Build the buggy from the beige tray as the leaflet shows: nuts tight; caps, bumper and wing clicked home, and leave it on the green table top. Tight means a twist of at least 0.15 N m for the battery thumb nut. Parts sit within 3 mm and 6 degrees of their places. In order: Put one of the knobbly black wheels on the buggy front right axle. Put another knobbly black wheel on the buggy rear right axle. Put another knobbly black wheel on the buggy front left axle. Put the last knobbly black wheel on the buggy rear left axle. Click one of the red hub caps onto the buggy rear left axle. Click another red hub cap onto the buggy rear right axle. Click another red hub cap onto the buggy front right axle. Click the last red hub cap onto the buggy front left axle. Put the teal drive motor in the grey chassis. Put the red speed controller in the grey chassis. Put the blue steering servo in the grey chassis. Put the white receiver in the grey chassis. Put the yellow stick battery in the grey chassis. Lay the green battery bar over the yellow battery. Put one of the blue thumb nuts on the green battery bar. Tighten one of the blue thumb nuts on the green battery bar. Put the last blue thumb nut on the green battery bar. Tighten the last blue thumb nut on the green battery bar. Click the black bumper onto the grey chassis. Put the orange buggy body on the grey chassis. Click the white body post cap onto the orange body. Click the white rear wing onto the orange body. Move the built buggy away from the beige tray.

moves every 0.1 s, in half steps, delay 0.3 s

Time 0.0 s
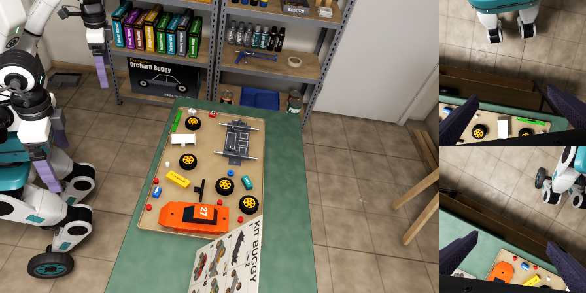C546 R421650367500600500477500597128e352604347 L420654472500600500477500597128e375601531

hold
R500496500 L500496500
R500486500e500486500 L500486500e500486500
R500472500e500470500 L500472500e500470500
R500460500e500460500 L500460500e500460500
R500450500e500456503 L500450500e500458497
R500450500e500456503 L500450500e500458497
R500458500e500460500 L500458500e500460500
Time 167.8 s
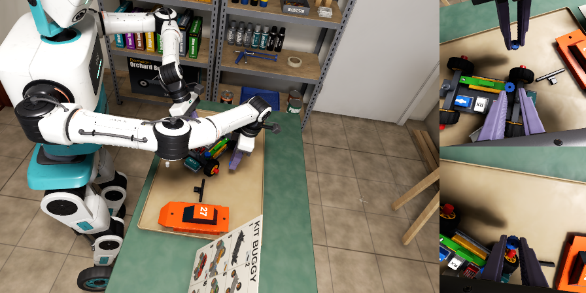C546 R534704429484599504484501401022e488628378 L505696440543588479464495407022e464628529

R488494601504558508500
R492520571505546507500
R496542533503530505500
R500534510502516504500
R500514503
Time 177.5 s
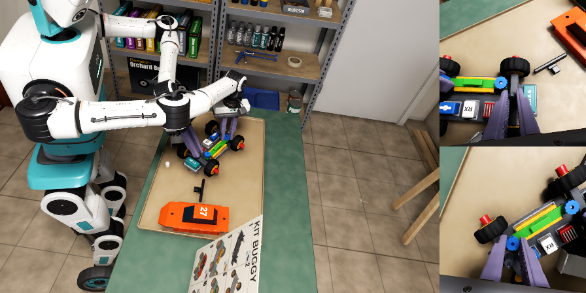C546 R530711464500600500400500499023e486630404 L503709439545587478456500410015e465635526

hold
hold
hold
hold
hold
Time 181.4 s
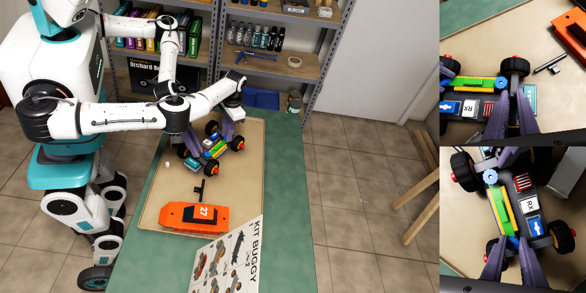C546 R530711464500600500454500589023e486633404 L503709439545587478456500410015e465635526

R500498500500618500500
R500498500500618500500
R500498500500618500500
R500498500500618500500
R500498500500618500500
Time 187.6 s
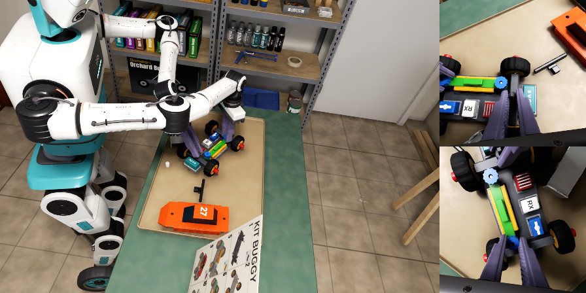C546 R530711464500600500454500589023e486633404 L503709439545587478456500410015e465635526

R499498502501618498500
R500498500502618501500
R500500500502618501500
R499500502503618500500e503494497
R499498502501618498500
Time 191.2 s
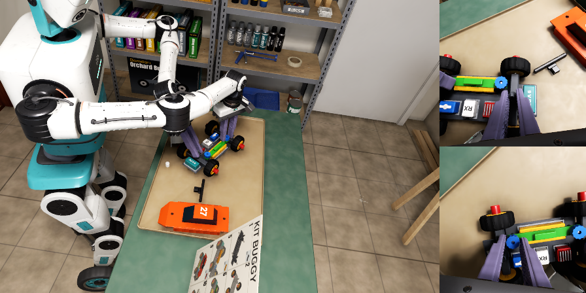C546 R530710464500600500426500433027e486632404 L503709439545587478456500410015e465635526

R500500500500384500500
R500500500501382498500
R499500502500382500500
R500500500500382500500
R500500500500382500500
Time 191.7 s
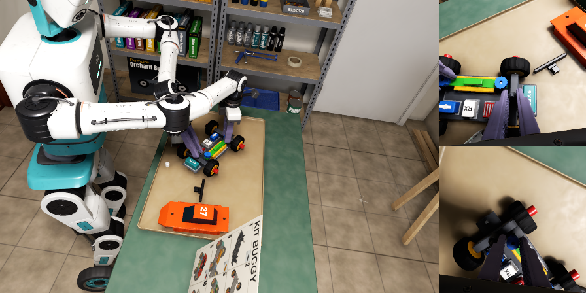C546 R530710464500600500528500404027e486632404 L503709439545587478456500410015e465635526

R500500500500382500500
R500500500500382500500
R500500500500382500500
R500500500500382500500
R500500500500382500500
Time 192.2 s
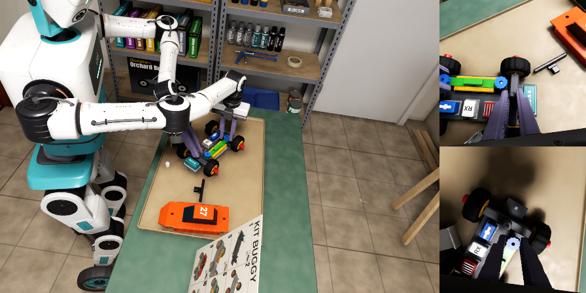C546 R529710464500600500599500484027e486633404 L503709439545587478456500410015e465635526

R500500500498384499500
R500500500498384499500
R500500500500382500500
R500500500500382500500
R498500499499382502500
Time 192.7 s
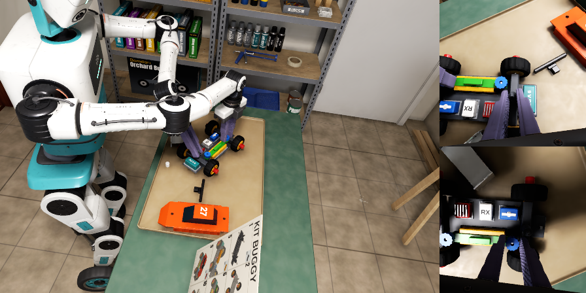C546 R530711464501600500548500588027e486633404 L503709439545587478456500410015e465635526

R500498500500390500493
R500500500500432500500
R500500500
hold
R499500502500500500500
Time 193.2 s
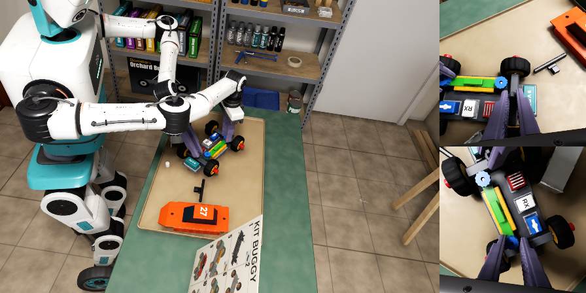C546 R530710464500600500458500591024e486633404 L503709439545587478456500410015e465635526

R500500500500500500496
hold
hold
R499500502500550500500
R499500502500600500500
R499500502500616500500
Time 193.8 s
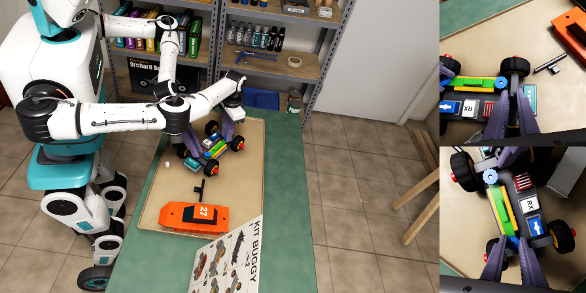C546 R530710464500600500454500589023e486633404 L503709439545587478456500410015e465635526

R500500500500616500500
R500500500500618500500
R500500500500618500500
R500500500501618498500e501492496
R500500500501618498500
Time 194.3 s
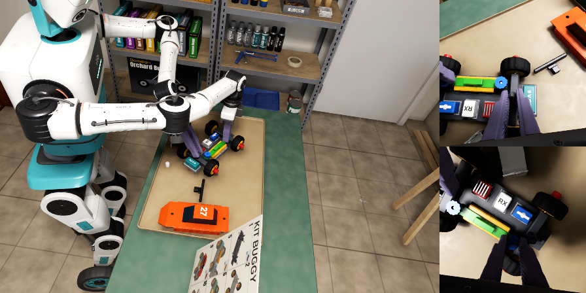C546 R530710464500600500533500594023e486633404 L503709439545587478456500410015e465635526

R500500500502618501500
R499500502502618501500
R499500502501618498500
R499500502501618498500
R500500500500618500500
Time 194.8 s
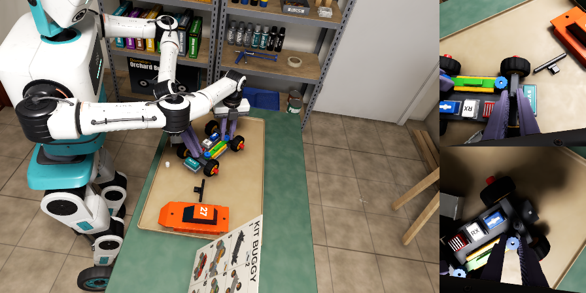C546 R530710464500600500600500500023e486632404 L503709439545587478456500410015e465635526

R500500500502618501500
R499500502502620501500
R499498502500620500500
R499498502500618500500
R499498502500618500500
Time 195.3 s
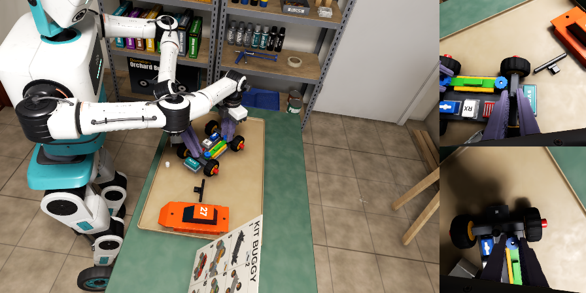C546 R530711464500600500554500416023e486632404 L503709439545587478456500410015e465635526

R500498500500618500500
R500498500500618500500
R499498502501618498500
R499498502501618498500
R500498500502618501500
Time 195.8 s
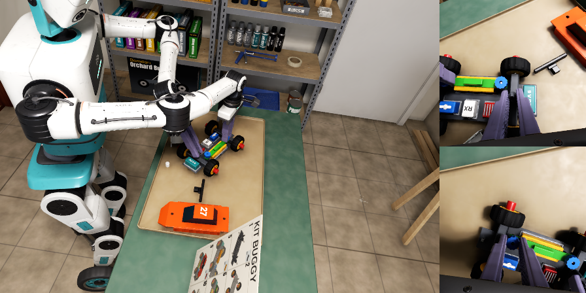C546 R530711464500600500438500422022e486632404 L503709439545587478456500410015e465635526

R500500500502610501510
R499500502500570500504
hold
hold
R501500498500500500500
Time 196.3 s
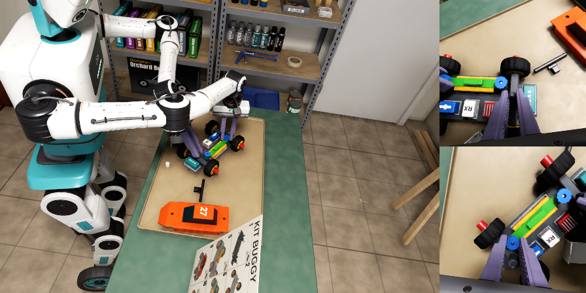C546 R530711464500600500400500508023e486631404 L503709439545587478456500410015e465635526

hold
R501500498
hold
hold
R500500500500454500500
R500500500500408500500
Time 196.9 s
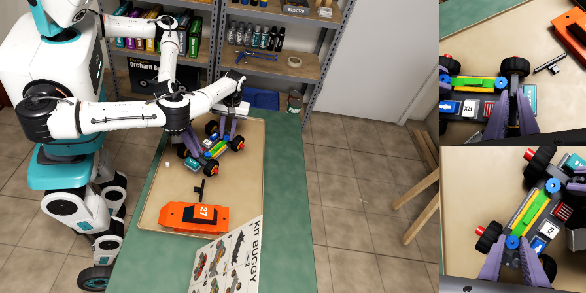C546 R530710464500600500402500519027e486631404 L503709439545587478456500410015e465635526

R500500500500394500500
R500500500500394500500
R500500500500392500500
R500500500500392500500
R500500500498394499500
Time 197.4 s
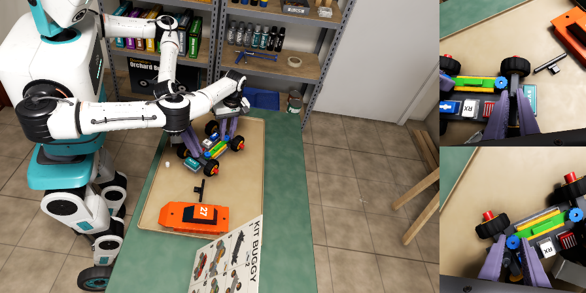C546 R530710464500600500410500456027e486632404 L503709439545587478456500410015e465635526

R500500500498394499500
R500500500500392500500
R500500500500392500500
R500500500500392500500
R500500500500392500500
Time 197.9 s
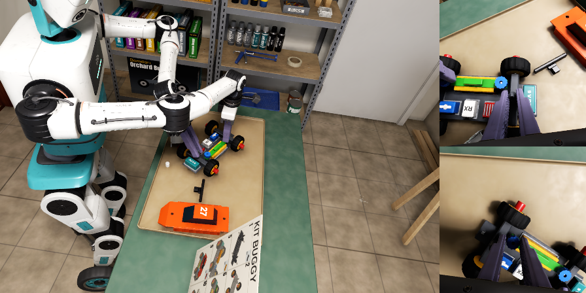C546 R530710464500600500490500400027e486632404 L503709439545587478456500410015e465635526

R500500500500392500500
R500500500500392500500
R500500500500394500500
R500500500500394500500
R500500500500392500500
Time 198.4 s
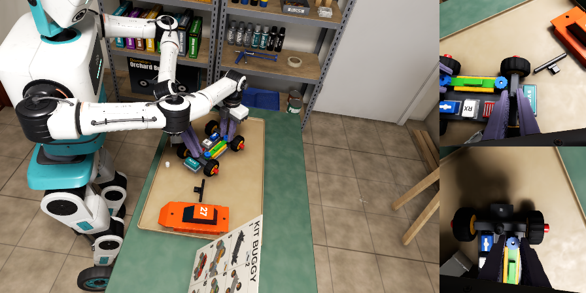C546 R530710464501600500586500449027e486632404 L503709439545587478456500410015e465635526

R500500500498392499500
R500500500498392499500
R500500500499392502500
R500500500499394502500
R500500500500400500487
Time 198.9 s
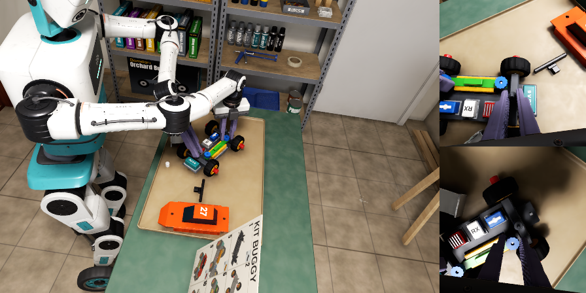C546 R530710464501600500593499538027e486633404 L503709439545587478456500410015e465635526

R498500499500438500500
R500500500500480500500
R500500500
R500500500500500500500
hold
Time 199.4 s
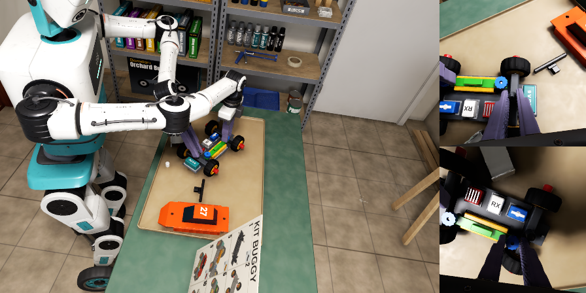C546 R530710464500600500539500592027e486633404 L503709439545587478456500410015e465635526

hold
hold
R500500500500546500500
R500500500500592500500
R500500500500606500500
R500500500500606500500
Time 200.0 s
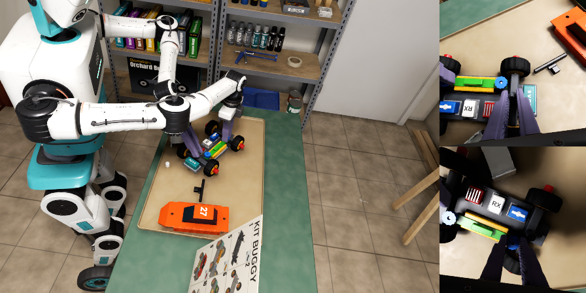C546 R530710464500600500543500590023e486633404 L503709439545587478456500410015e465635526

R500500500500608500500
R500500500500610500500
R499500502501608498500e501492496
R499500502501608498500
R499500502500608500500
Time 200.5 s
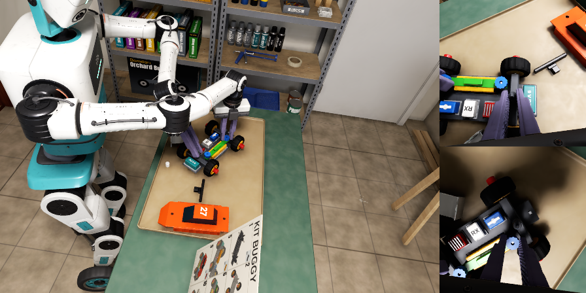C546 R530710464500600500599500512023e486633404 L503709439545587478456500410015e465635526

R499500502500608500500
R499500502500608500500
R499500502500608500500
R499500502500610500500
R499500502500610500500
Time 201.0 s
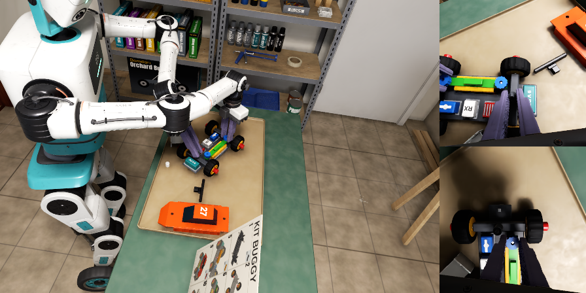C546 R530710464500600500562500422023e486632404 L503709439545587478456500410015e465635526

R499500502500608500500
R499500502500608500500
R499500502500608500500
R499500502500608500500
R499500502500610500500
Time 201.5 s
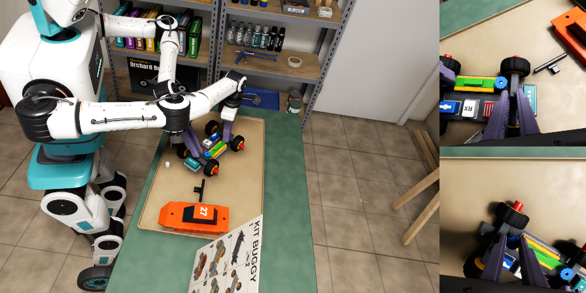C546 R530711464500600500465500406023e486632404 L503709439545587478456500410015e465635526

R499500502500610500500
R499500502500608500500
R500500500500602500500
R500500500502566501500
hold
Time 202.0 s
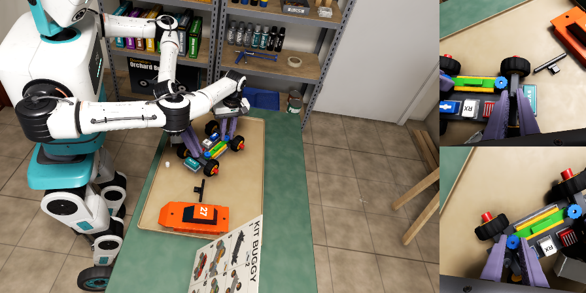C546 R530711464500600500402500480023e486631404 L503709439545587478456500410015e465635526

R496500499500506500500
hold
R497500500
hold
hold
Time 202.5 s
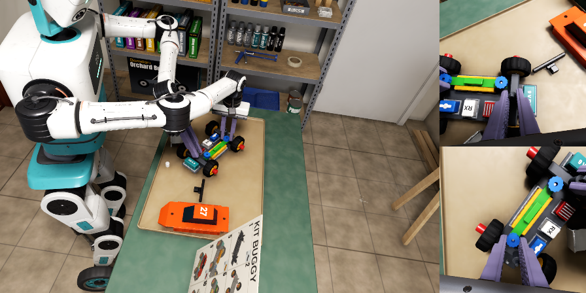C546 R530710464501600500402501519022e486631404 L503709438545587478456500410015e465634526

R497500500499500502510
R497500500499500502504
hold
hold
hold
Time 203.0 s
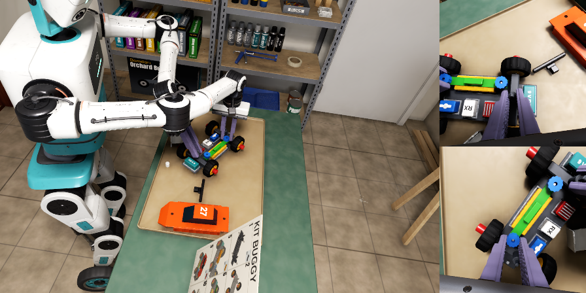C546 R530711464501600500402501519022e486631404 L503709438544587478456500410015e465634526

hold
R498500499500492500500
R499500494500452500500
R499500492500408500500
R501500493500390500500
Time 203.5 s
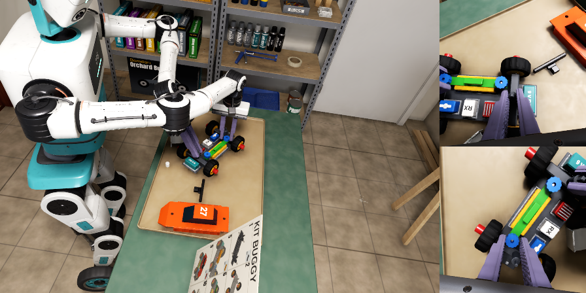C546 R530710464501600500402501518027e486631405 L503709438544587478456500410015e465634526

R501500498499394502487
R500500500499434502500
R499500502500476500500
hold
hold
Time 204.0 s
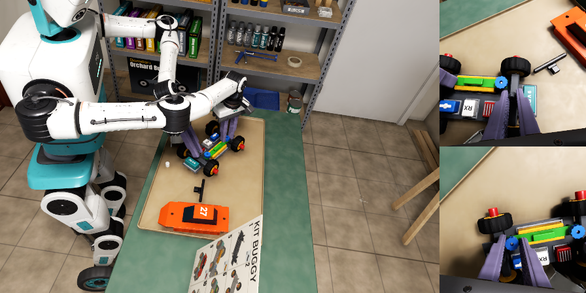C546 R530710463500600500420500440026e486632403 L503709439545587478456500410015e465634526

hold
hold
hold
R498500499500550500500
R498500499500598500500
R498500499502618501500
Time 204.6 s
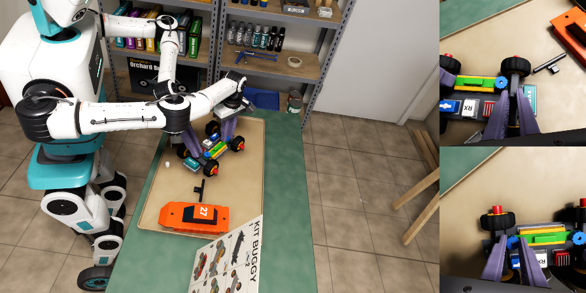C546 R530710463500600500423501437022e486632403 L503709438545587478456500410015e465635526

R498500499502612501500e502490501
R497500497499570502500
R496500499499528502500
R494500501
R494500501500504503500
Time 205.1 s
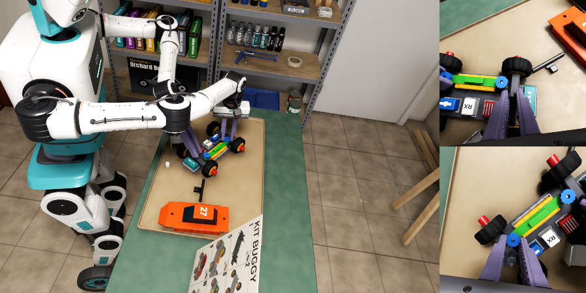C546 R530710463501600501400501507023e486630403 L502709438544587477455500411015e465635526

hold
hold
R494500501500504503510 L505500504500500500510
R494500501500504503507 L505500504500500500508
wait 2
R498494499499500502500
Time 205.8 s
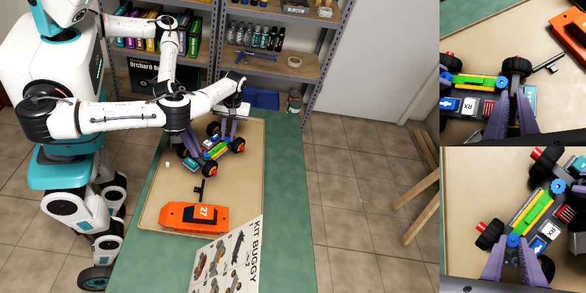C546 R530710463502600500402501518023e486630403 L502709438544587477455500411014e465635526

R502468494500492500500
R508442486500482497495 L500500500
R524448458499464494500
R536474429496448492500
R548496405496438492500
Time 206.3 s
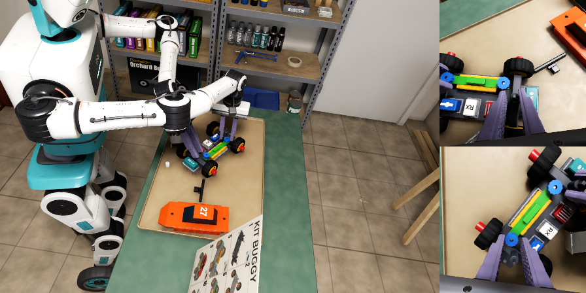C546 R530708463501600500401501516030e486629402 L503709439544587478455500410022e465635527

R545508395495436491500 L500498500
R520514393493436489500 L500480500
R490516394492434491500 L500462500
R463518396489434491500 L500454500
R441518404489436491500 L499452504
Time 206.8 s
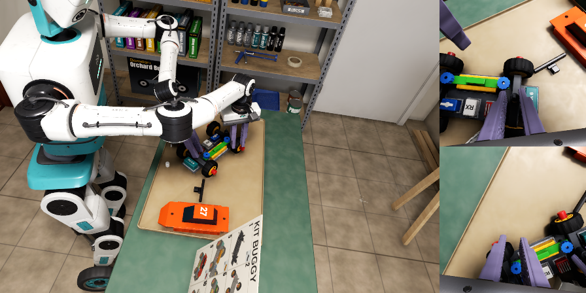C546 R541702440510600499408509462025e488624378 L503708439544587478455500411022e465634527

R420516428488436493500 L495450529
R402514450486436492500 L490452554500498500500
R391514466485436493500 L491470559
R390514474484440495500e470490451 L495494542
R411522480485452496500e481494469 L506504479
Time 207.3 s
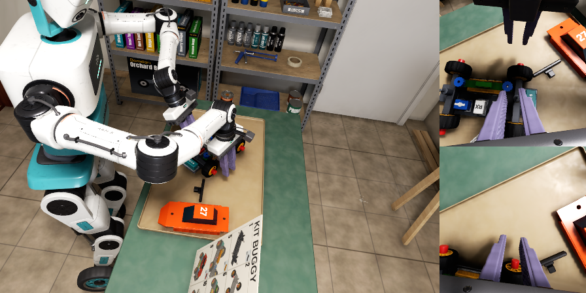C546 R526706415520598499449509415025e479622348 L502695443545587478456500410022e462626534

R438530488491466498500 L513506426
R468522492494484501500 L510504436
R490508497 L503500477
hold
hold
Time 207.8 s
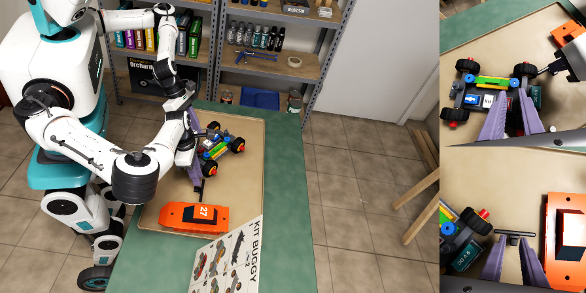C546 R503712409526596498491501400025e474622340 L503694440544587478456500410022e464627528

R500524500
R500546500
R500548500
R500538500501500498475
R500522500
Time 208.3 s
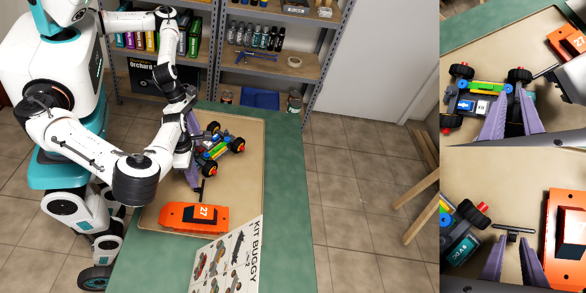C546 R503714409526597497491500400025e475623341 L503693439545587478456500410022e464627528

hold
hold
hold
hold
R500492500 L499500502
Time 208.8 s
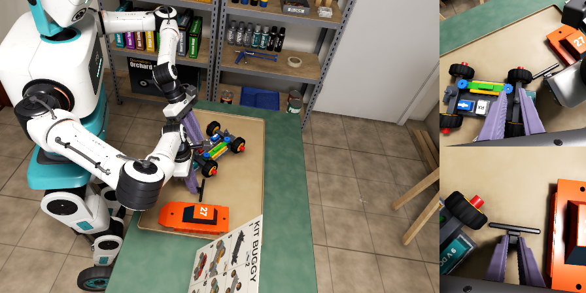C546 R502723409526596498491500400015e476628342 L503694439545587478456500410022e464627528

R500458500e495472496 L497494516e496490515
R500420503499496502500 L495488532
R502396507500488503500 L493486541
R506390518500480503500 L493488543
R521402545499470504500 L493492551
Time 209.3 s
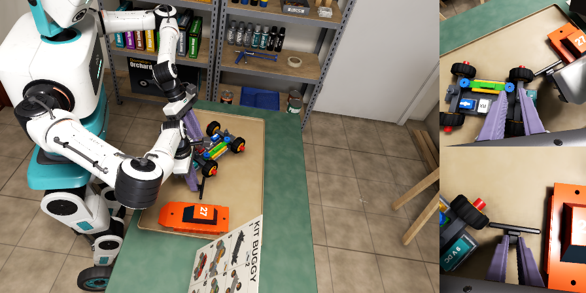C546 R503716409527596498492500400015e475625341 L503693441545587478456500410022e464626530

R535420574497462503500e527456553 L492496558
R546444596499460502500e538468574 L491500562
R553464607500460500500e540484584 L491502559
R555484611502460501500e540500591 L493500541
R555496616503458500500 L497500523
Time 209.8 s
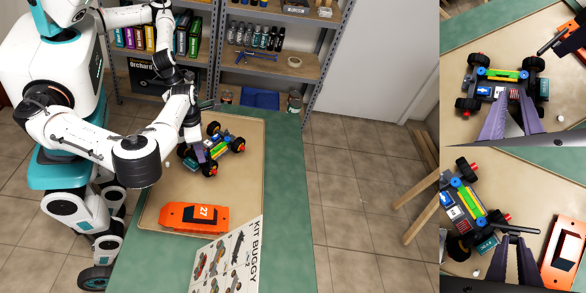C546 R508690421523597504518499402015e476612344 L500690455545587478456500410022e458624542

R557502618503458497500 L499500514
R558508616503460497500 L498500512
R556522612503460497500 L500506497
R554540605504460495500 L504512483
R543566583505468494500 L504516475e518502474
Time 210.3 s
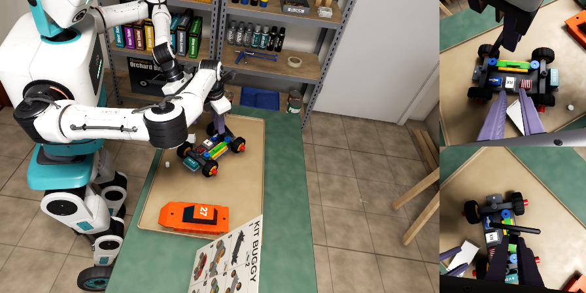C546 R524687456518597513558500418015e487614377 L499690464545587478456500410022e451624552

R532586559502478494500 L504514475
R517594529501488496500 L503508484
R507588508
R504554498
R503518497
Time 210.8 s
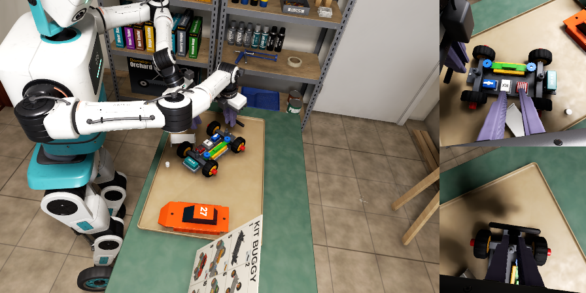C546 R533703476516597519577500436015e487625396 L500693459545587478456500410022e454625548

hold
hold
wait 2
L484500536519536489500
L471500571536572480500
L464500586543584478500e435466571
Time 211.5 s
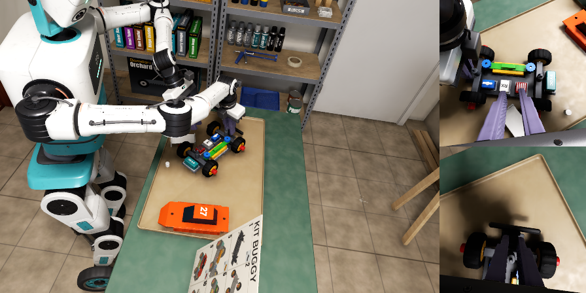C546 R534712476517597520577500436015e487632399 L500694459545587478456500410022e455625547

L464502584543586478500e428466568
L466502578545586479500e427472559
L469502565545586479500e434478547
L481502521543586478500e476480514
L496502473543586478500e526472477
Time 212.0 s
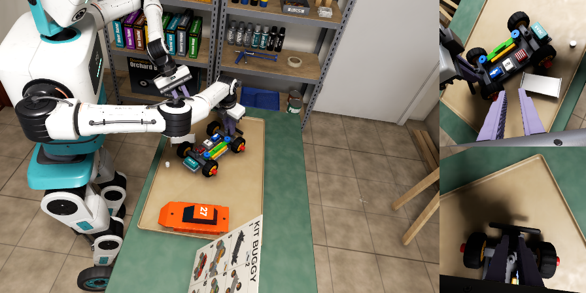C546 R534712476517597520577500436015e487632399 L492694478545586477414535463022e441619562

L512504438546586478500e565464445
L524502419544586477500e578462422
L526500413544586477500e574460411
L526500413542586477500e562460406
L526500413542586477500
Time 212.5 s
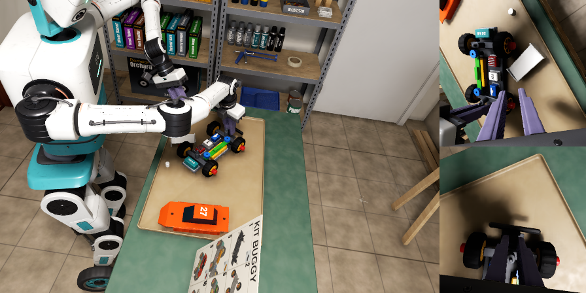C546 R534712476517597520577500436015e487632399 L490694475544587477430550552022e440612562

L530498414543586475500
L528500414542586477500
L525502418539582477500
L521514435531566481500e519486423
L515522456521546486500
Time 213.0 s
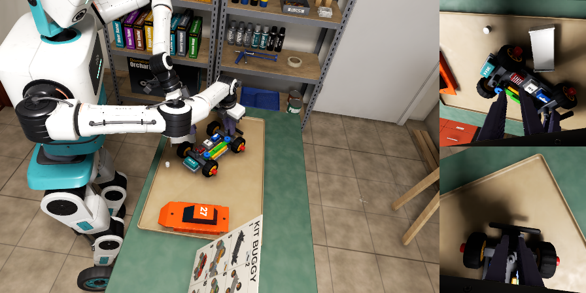C546 R534712476517597520577500436015e487632399 L498694451544587476505524597022e457601535

L508516478512524492500
L502506494503508497500
L500500500
hold
R500502500
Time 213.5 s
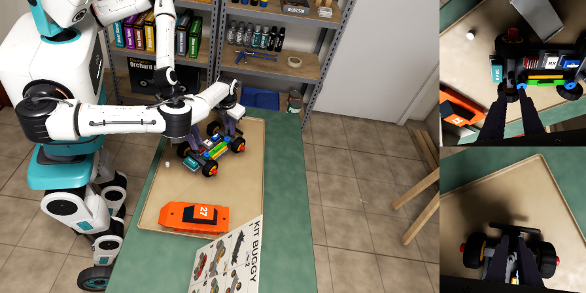C546 R534712476517597520577500436015e487632398 L502698438544587475550500587022e462599517

R502508501
R500514503 L500504500
R500514503 L500524503
R500514500 L500546503
R500514500 L500550503
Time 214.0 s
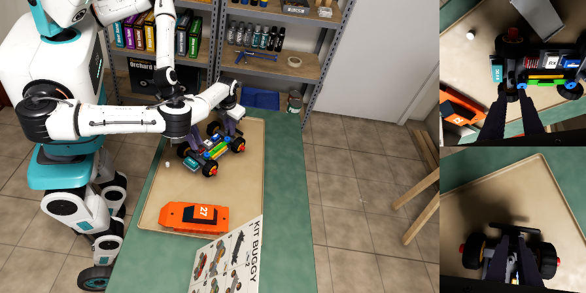C546 R534714477517597520577500436015e487633399 L502698438544586475550500587022e462599517

R500514500 L499542502
R500508500 L500524500
L500508500
hold
L499500502500500500478
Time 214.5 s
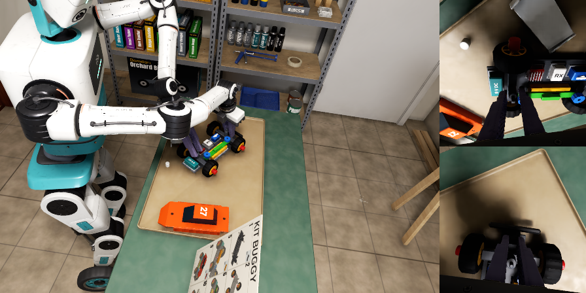C546 R534717477517597520577500436015e486634400 L502709439543586475550500587022e465606516

L500500500
hold
hold
hold
hold
hold
